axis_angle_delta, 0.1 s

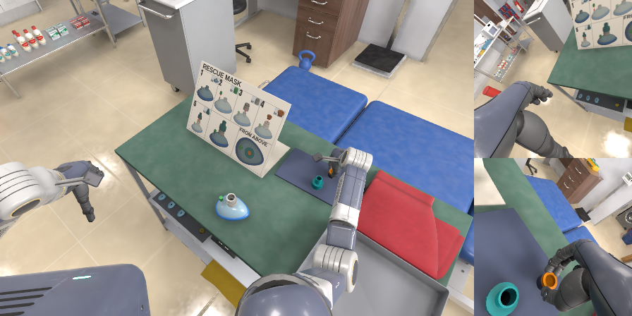R 573 -566 38, 0 0 -100, 94 -35 0, 22, tips 15 26 124, 24 62 125, 6 64 125, -10 40 65, -21 39 58. L 431 144 331, 0 0 -100, -100 0 0, 96, tips 15 12 123, 21 -106 124, 4 -106 125, -13 -107 122, -28 -104 102. Base. Camera 42 -163 888, 61 -6 -79, -16 -99 -5

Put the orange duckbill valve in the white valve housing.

right position: 0.0 0.0 0.3; gripper: 0.6; thumb: 0.1 1.2 -0.3; index: -0.1 -0.5 -0.2; middle: 0.0 -0.4 -0.2; ring: 0.0 0.0 -0.3; little: 0.1 0.0 -0.3
left position: 0.0 0.0 0.0; rotation: -0.58 -0.81 0.03 0.1
base: 0.0 0.0 0.0
